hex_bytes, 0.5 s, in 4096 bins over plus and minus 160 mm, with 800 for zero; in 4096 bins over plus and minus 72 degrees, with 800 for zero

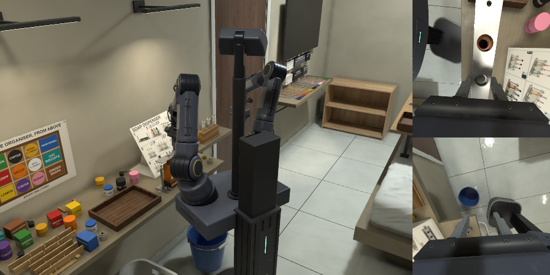R 174 786 1869, 0 100 0, 73 0 -68, 55. L -163 810 1640, -2 100 -2, -81 0 58, 43. Base. Camera 982, -1 41 91, 100 2 0

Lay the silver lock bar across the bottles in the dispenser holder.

8008008008008008007FD7F97F7843808808800B25800800800
